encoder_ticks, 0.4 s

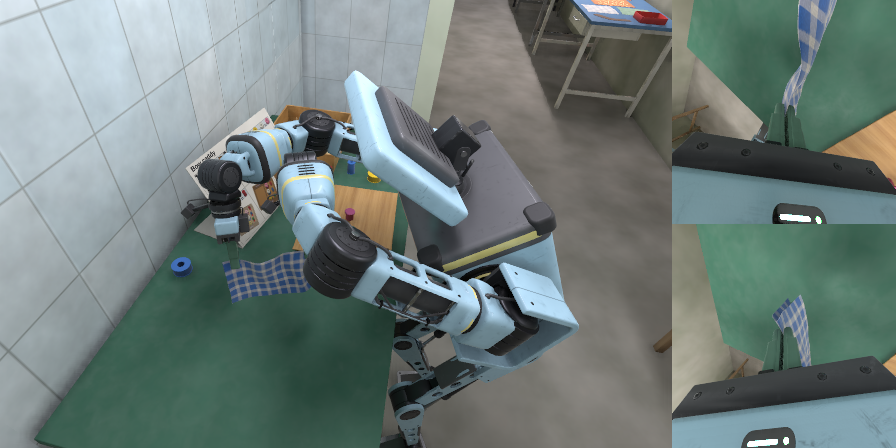R joints 134 12 -95 64 120 -79 43, 591 10 221, -6 38 -92, 12 -91 -39, 2. L joints 145 -2 -100 86 117 -104 93, 420 -14 221, -5 37 -93, 14 -91 -38, 2. Torso joints 373. Base. Camera 425 624 912, -8 -73 -68, -100 8 3
3570,2186,968,2781,3414,1152,2543,2,3700,2023,914,3025,3382,861,3104,2,373,0,0,2048

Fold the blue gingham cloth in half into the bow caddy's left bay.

3567,2180,968,2767,3414,1148,2536,0,3698,2025,912,3021,3379,861,3099,0,373,-86,-21,2001
